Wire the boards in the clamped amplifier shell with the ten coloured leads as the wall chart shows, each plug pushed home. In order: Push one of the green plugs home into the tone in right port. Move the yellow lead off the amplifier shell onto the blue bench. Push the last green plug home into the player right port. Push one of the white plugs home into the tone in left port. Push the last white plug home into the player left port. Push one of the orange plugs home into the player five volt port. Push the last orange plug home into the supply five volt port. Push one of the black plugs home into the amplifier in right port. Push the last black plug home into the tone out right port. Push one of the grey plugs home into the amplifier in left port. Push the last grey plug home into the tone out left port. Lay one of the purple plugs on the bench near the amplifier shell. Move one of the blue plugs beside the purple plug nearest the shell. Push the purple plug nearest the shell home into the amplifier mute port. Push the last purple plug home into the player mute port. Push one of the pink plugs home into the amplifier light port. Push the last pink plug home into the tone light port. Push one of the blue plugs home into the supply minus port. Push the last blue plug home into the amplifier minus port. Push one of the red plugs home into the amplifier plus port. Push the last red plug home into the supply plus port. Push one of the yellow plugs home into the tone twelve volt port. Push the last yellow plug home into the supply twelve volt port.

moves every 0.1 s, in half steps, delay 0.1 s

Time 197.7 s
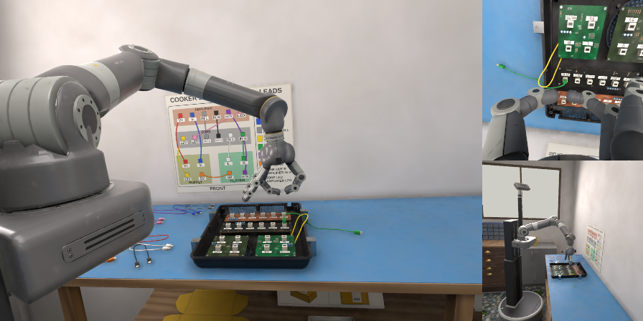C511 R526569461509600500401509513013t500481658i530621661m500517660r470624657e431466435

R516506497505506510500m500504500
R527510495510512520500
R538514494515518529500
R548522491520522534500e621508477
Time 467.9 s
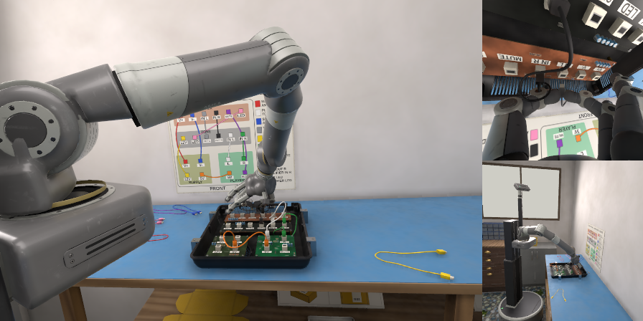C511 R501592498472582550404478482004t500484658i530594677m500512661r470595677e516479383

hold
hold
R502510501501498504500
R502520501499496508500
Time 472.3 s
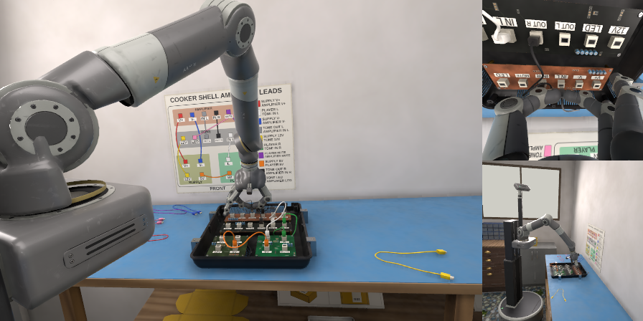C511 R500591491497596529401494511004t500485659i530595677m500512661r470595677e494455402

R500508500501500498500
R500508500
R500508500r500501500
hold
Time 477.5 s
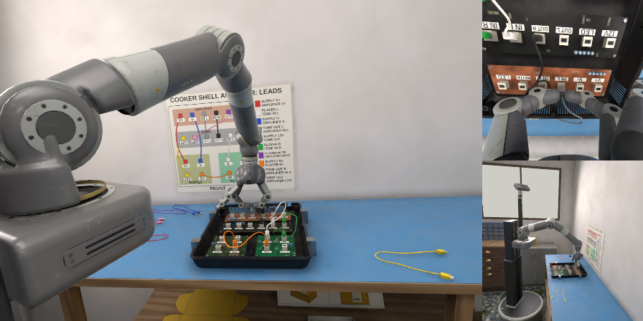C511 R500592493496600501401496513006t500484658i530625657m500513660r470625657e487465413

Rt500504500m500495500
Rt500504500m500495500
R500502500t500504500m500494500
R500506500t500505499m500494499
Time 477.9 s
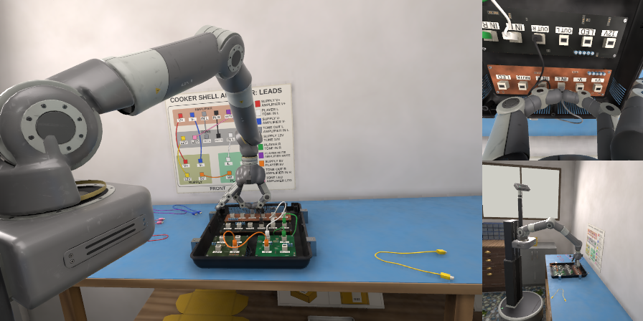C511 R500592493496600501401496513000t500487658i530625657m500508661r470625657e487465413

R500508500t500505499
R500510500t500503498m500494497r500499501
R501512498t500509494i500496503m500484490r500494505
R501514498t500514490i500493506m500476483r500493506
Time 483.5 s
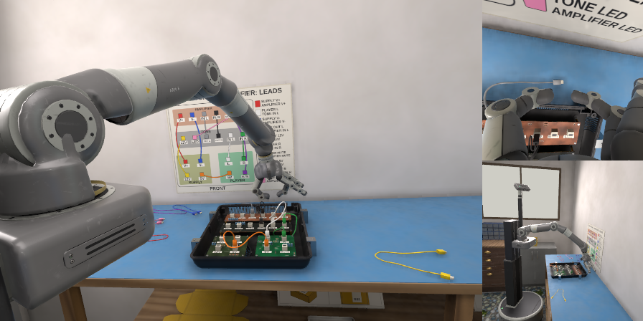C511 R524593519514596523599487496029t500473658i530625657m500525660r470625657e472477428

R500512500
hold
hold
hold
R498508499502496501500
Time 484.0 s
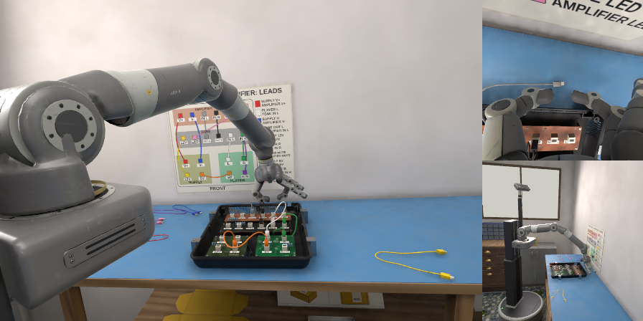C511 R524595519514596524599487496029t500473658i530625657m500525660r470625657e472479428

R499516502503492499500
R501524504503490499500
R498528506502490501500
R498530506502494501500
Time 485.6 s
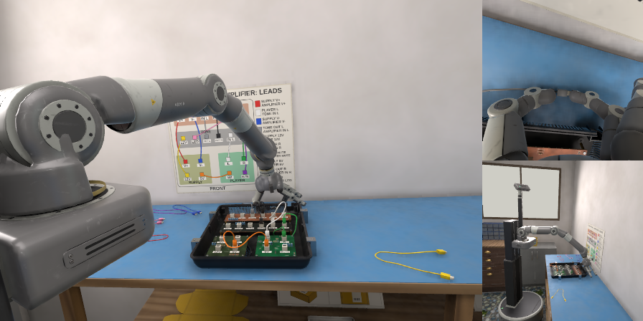C511 R523605521511596527599487505022t500476657i530625657m500522661r470625657e475488429

Rt500499500m500498499
Rt500501499i500497502m500494497r500497502
Rt500503498i500493506m500490496r500494505
Rt500505498i500493506m500488495r500493506
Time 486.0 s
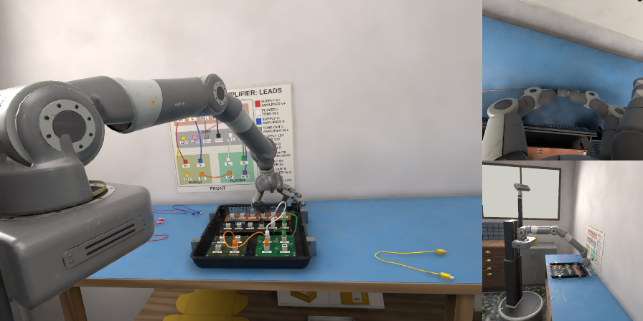C511 R523605521511596527599487504022t500476657i530623658m500521660r470623658e475488429

R500504500i500492506m500489495r500492506
Ri500492506r500492506
Ri500492506m500490495r500492506
Ri500492505r500492505
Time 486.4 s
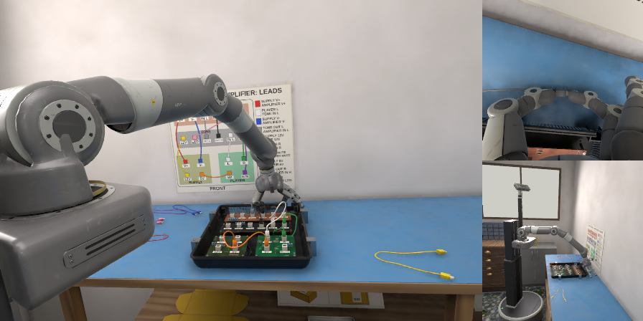C511 R523605521511596527599487504019t500477657i530614666m500520660r470614665e475488429

Rt500505498i500492505r500492505
Ri500492505r500492505
R500500500i500492505r500492505
R498496499i500492504r500492505
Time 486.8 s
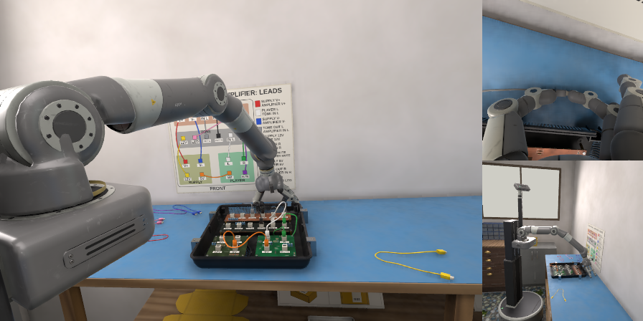C511 R523605521511596527599487504019t500477657i530604672m500519660r470606671e475488429

R498486499i500494503m500490495
R500472500t500505498i500496502
R502462501i500496502m500490496r500498501
R501460498t500506498i500497501
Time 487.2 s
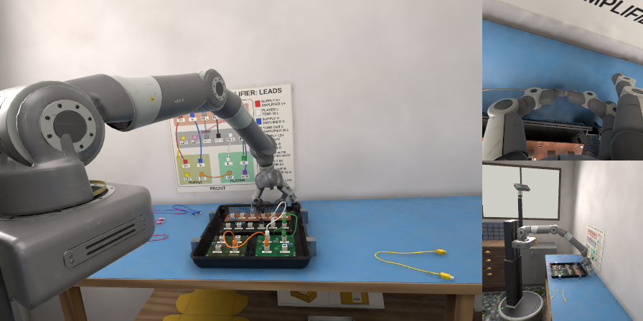C511 R523601521511596527599487504018t500477657i530597675m500518660r470599675e474485428

R500466500
R500478500
R500490500
hold
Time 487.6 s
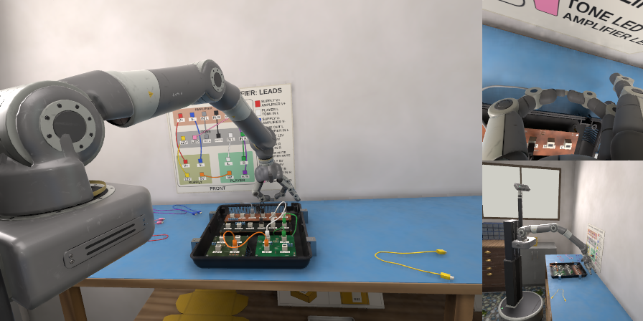C511 R523595521511596527599487504017t500478658i530594676m500518660r470599675e474480427

hold
R499492497
R498480495
R494464494t500505498m500491496r500499500
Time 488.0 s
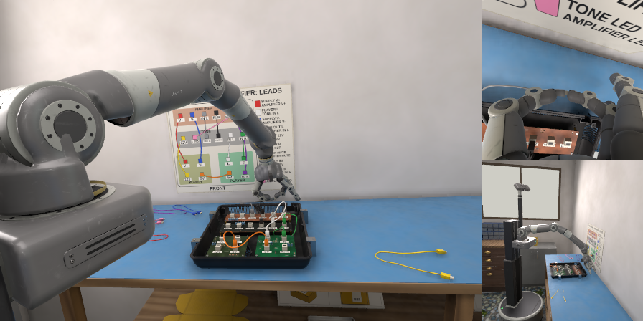C511 R523593521511596527599487504017t500478658i530594676m500518660r470599675e474479427

R493454491498498499500
R490444486496490499500m500492496r500499500
R485438482494482498500r500497501
R479436480493470495500
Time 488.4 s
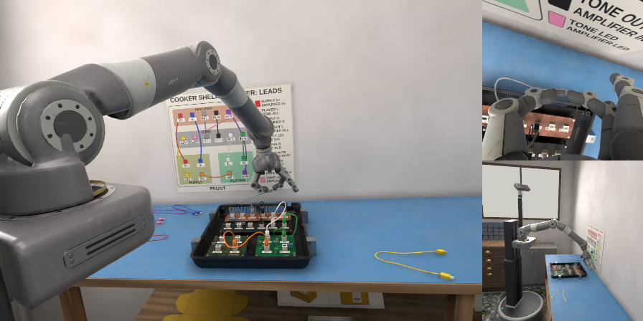C511 R521583518511596526599486510017t500478658i530595676m500518660r470597675e472469425

R474438478489458494500
R472444477486448493500
R472448477484440492500
R470450477486436493500
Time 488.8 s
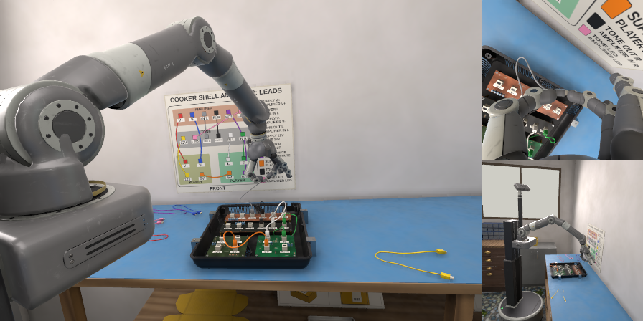C511 R515569513508597522588483544017t500478658i530595676m500518660r470595676e471457420

R467450478486436493500
R464456477485436495500
R459464479484434497500
R453474482486434497500
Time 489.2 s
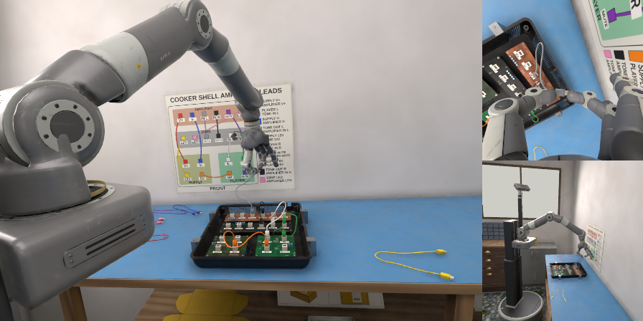C511 R509560509505599516560484578017t500478658i530595676m500518660r470595676e470449416

R449480482485436499500
R443486482485436501500
R440492483486436504500
R440498485488436504500
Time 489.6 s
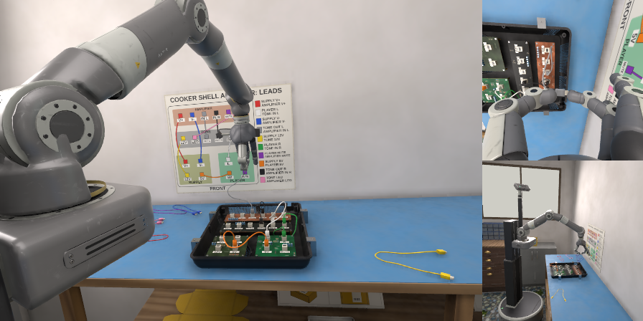C511 R495555504500600506507494600017t500478658i530595676m500518660r470595676e469445414

R441502486488436504500
R442510490487436506500
R444520495487436506500
R449530501488436509500
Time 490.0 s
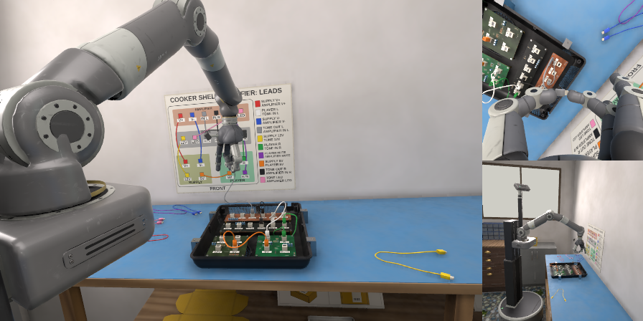C511 R482556501496600496458502591017t500478658i530595676m500518660r470595676e467446415

R448536503490436511500
R449538506490436511500
R449540506492436512500
R451542506492440512500
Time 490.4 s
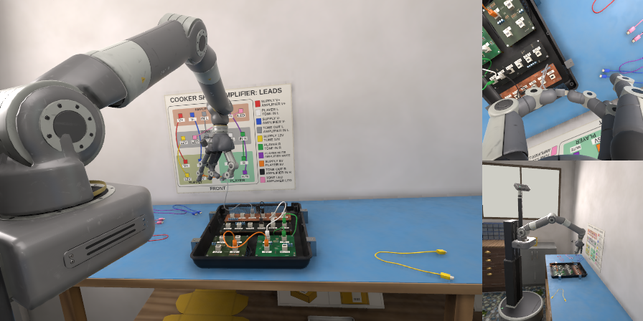C511 R471564501493599485419503559017t500478658i530595676m500518660r470595676e466454421

R451542506493444513500
R454544505494452511500
R456546504495462509500
R458550504498476506500
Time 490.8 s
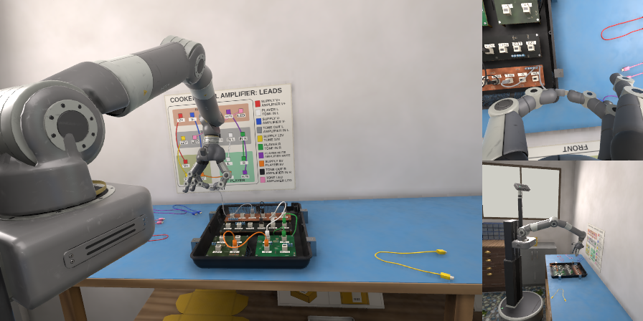C511 R461572502492597478403498525017t500478658i530595676m500518660r470595676e463465428

R462554506499486504500
R465554504
R467554503
R470552502
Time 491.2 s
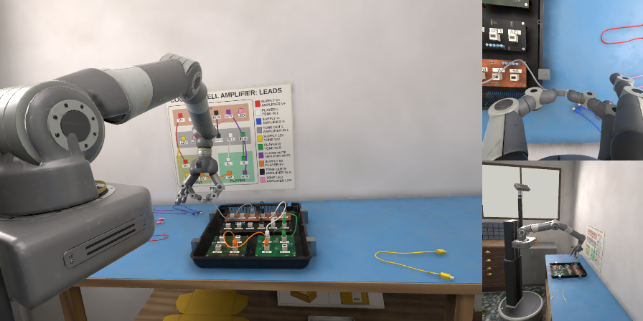C511 R451586503492596474401495513017t500478658i530595676m500518660r470595676e459474432

R471548503
R476542502
R480538502
R485532501
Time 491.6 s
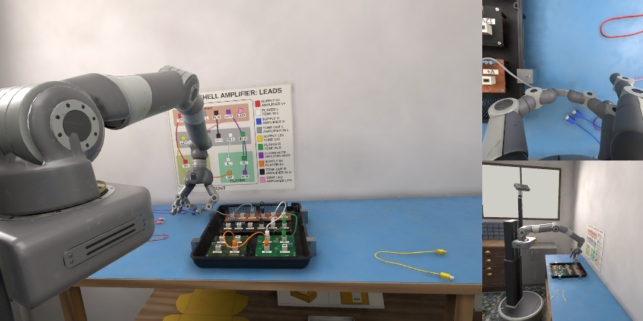C511 R446596504492596474401495513017t500478658i530595676m500518660r470595676e456481435

R487530500e501522503
R491524501
R496520501
R498516499
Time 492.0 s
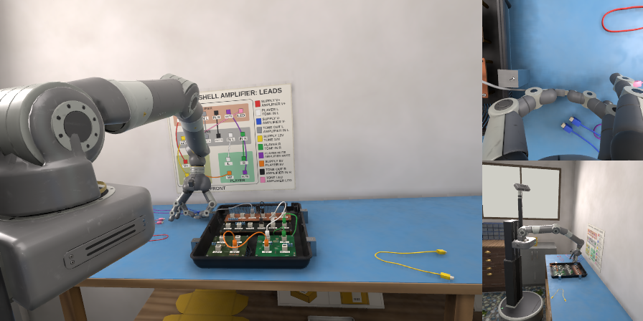C511 R443602504492596475401495513017t500478658i530595676m500518660r470595676e455486436

R499518497
R498516499499498497500
R496516499
R497514497
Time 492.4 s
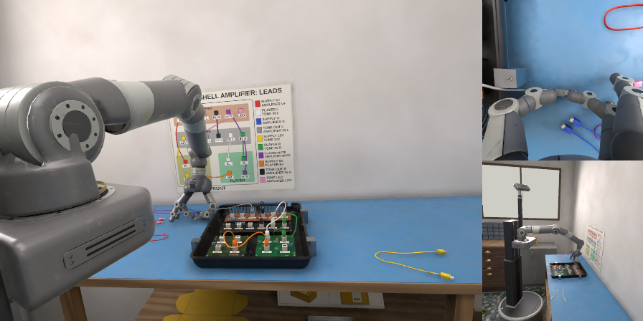C511 R443603504489597476401492512017t500478658i530595676m500518660r470598674e456488436

hold
hold
hold
R499500502500500500500
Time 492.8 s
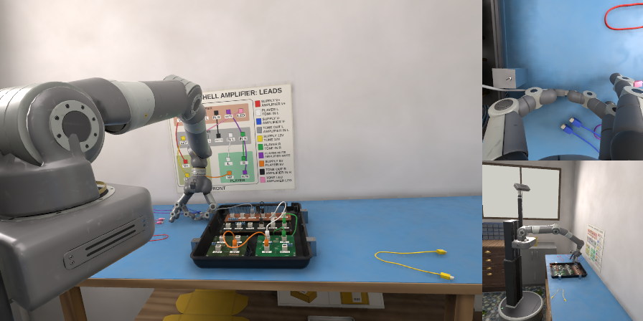C511 R443604504489597477401491512017t500478658i530595676m500518660r470599674e457488436

hold
hold
hold
hold
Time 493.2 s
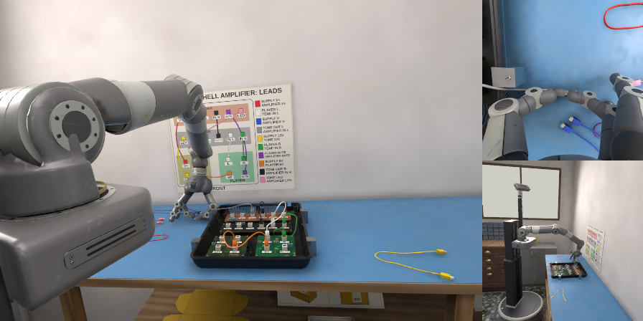C511 R443603505487597477401490512017t500478658i530595676m500518660r470597675e458487435

hold
hold
R500500500500500500500
hold
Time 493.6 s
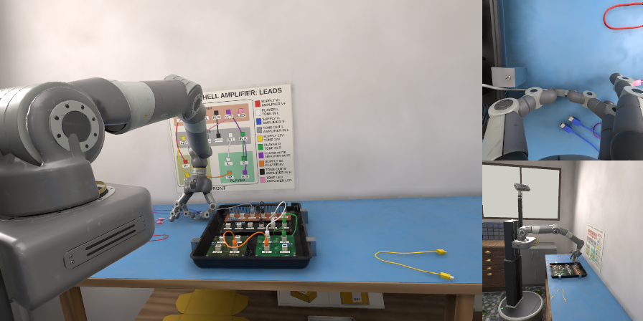C511 R443603505488597477401490512017t500478658i530595676m500518660r470597675e457487435

hold
hold
Ri500501500m500491496
Rt500503498i500509496m500495497r500506497
Rt500499500i500517491m500502499r500513493
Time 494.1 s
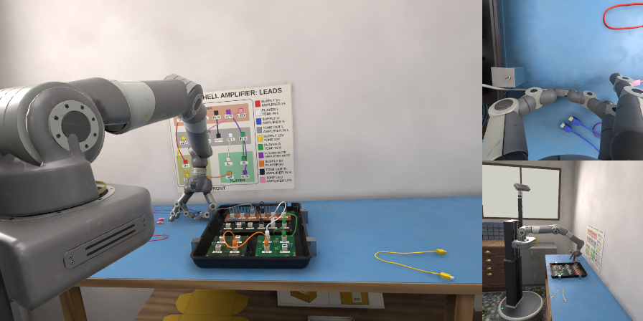C511 R443603505487597477401490512017t500478658i530595676m500518660r470596675e458487435

Rt500496500i500523486m500506500r500517490
Ri500520486m500506500r500516490
Ri500513490r500516489
Ri500506494r500512491
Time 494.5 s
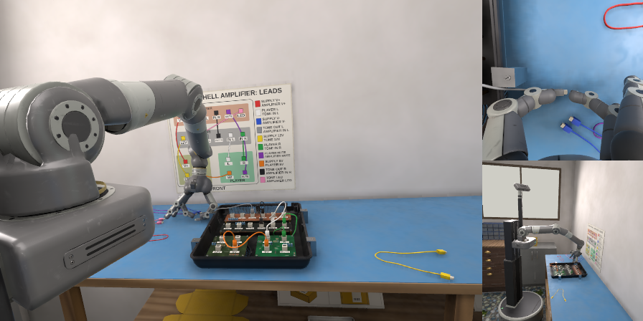C511 R443603505488597477401490512024t500475658i530618663m500522660r470612667e457487435

Ri500505496r500508493
Ri500505496
hold
hold
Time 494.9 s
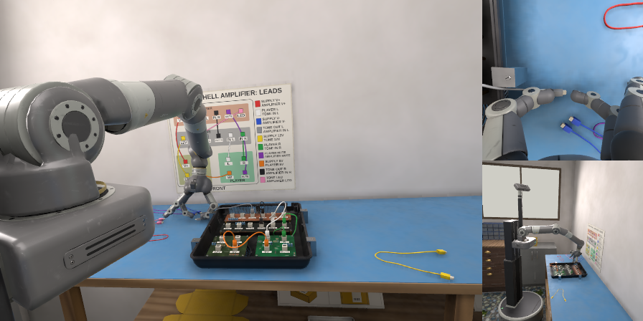C511 R443603505488597477401490512027t500474658i530621660m500524660r470623658e457487435

R499498497498500495500
R498492495494500492500
R498478495
R501466498499500497500
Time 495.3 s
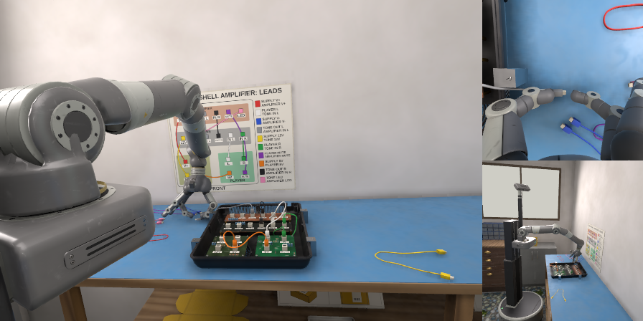C511 R443603504491596475401494512027t500474658i530625657m500524660r470624657e455487436

R503468499
R501480498
R498492499
hold
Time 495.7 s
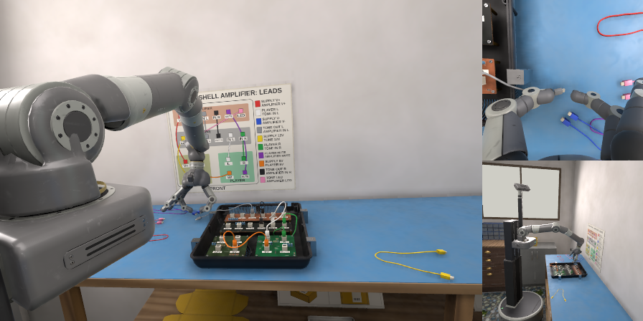C511 R443597504492596475401495512027t500474658i530625657m500524660r470624657e455482435

R500500500
hold
hold
hold
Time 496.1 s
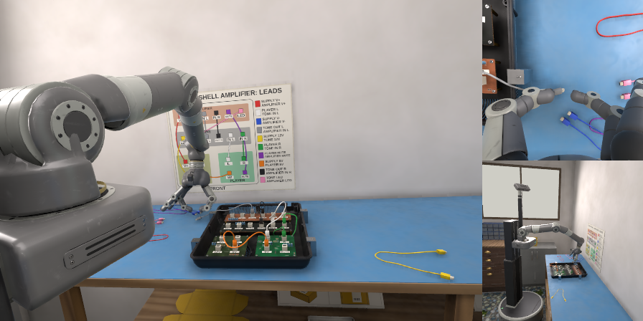C511 R443596504492596475401495512027t500474658i530625657m500524660r470624657e455482435

R500492500500508500500t500505500m500495500
R502482501497516501500
R504470501494528504500t500505500m500495500
R504458501492542506500t500504500m500496500
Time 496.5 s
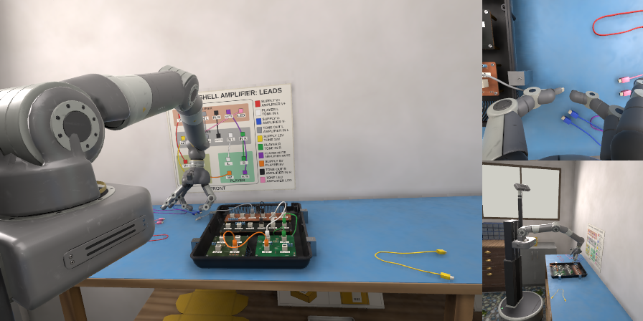C511 R443595504491596475402495516024t500475658i530625657m500522660r470624657e456481435

R504446499489554507500
R507438498488562509500t500499500
R507436498490566511500t500501499i500498502m500496498r500497503
R507436498491566514500t500499499i500499500m500499499r500500501
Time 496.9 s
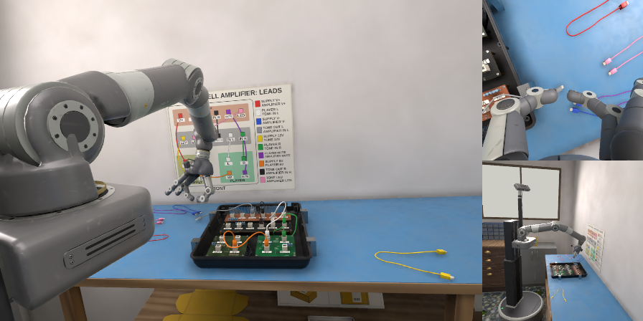C511 R443585504477594474414493550015t500479658i530625657m500518660r470625657e460477432

R509440499491566514500t500502499i500498501m500496498r500498502
R511448500493568514500t500501500i500500499m500500501r500501499
R517468500497566516500t500502499i500502498m500497499r500499501
R523490502499562515500t500501500i500505496m500502501r500505496
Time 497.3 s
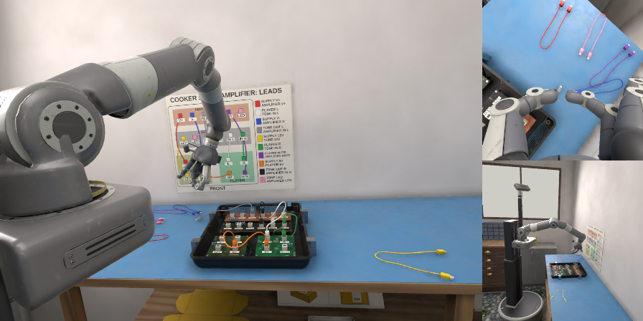C511 R445570505456589487457492590011t500480657i530619662m500515659r470621660e470465425

R525520502500554513500t500501501i500508493r500504496
R522548504500542511500i500505496r500503497
R518568504502528507500i500503497
R512580502501516504500r500504497
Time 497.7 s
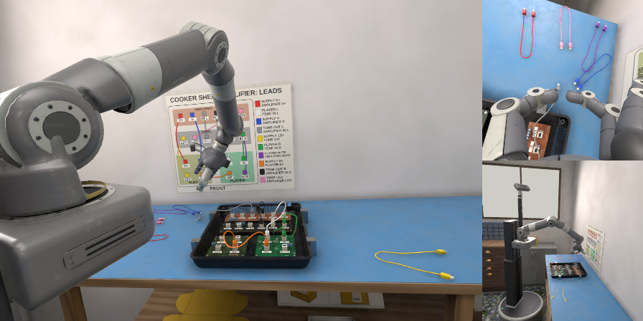C511 R450573506447584507498490600012t500481658i530624658m500516660r470622659e479462418

R506578500
R502570501r500502498
R500552500503500499500
R500536500
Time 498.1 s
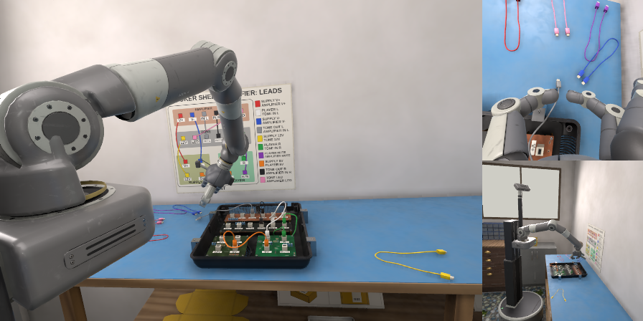C511 R451590506445583510505491599012t500481658i530624657m500516660r470625657e483473420

R501518498
R500508500
hold
hold
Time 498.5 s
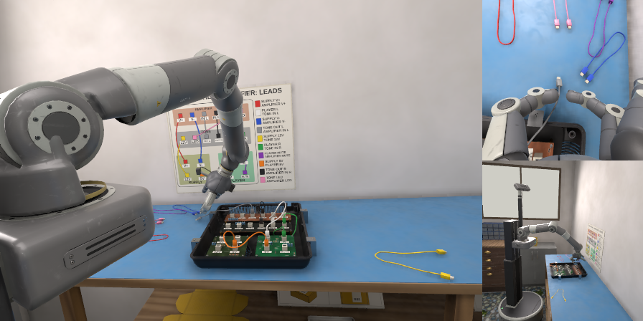C511 R451595506446583511505490599012t500481658i530624657m500516660r470625657e483476421

hold
R494504498498500493500
R490510499493500485500
R483514500488502475500
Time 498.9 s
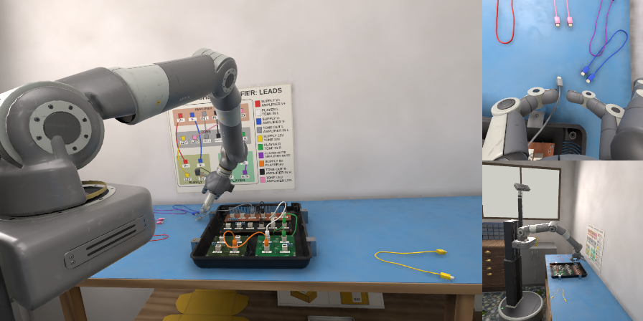C511 R451595506447584511505490599012t500481658i530624657m500516660r470625657e482476421

R480520502484504467500
R479522499483504469500
R481522500487502472500
R487518502490502480500
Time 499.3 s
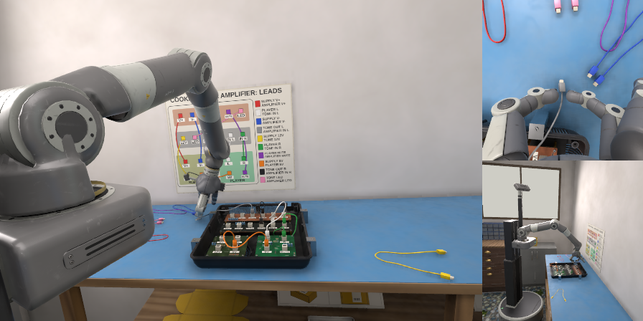C511 R447601506468595501507501600012t500481658i530624657m500516660r470625657e466472429

R491514501
R498510499
R501506498
hold
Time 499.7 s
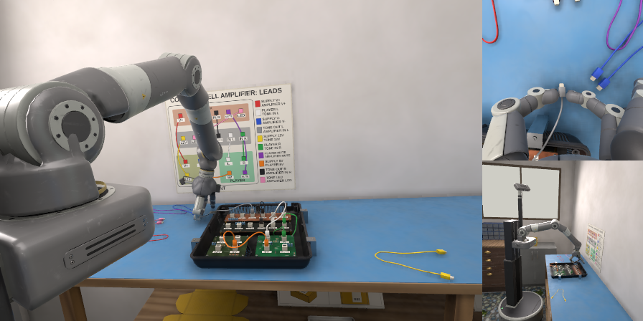C511 R446603506474597498508504600012t500481658i530624657m500516660r470625657e459473432

hold
hold
hold
R497500501
R496500501
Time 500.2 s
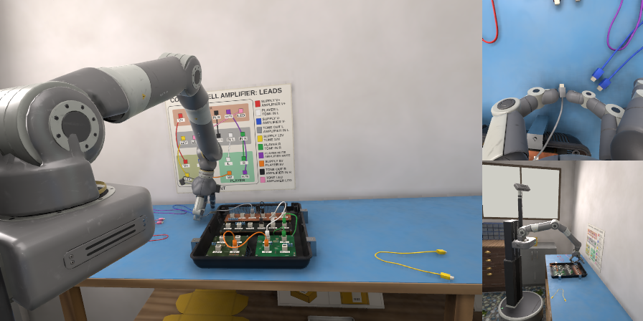C511 R445604506474597498508504600012t500481658i530624657m500516660r470625657e459473432

hold
hold
Rt500505500m500496501
hold
Rt500505500m500495500
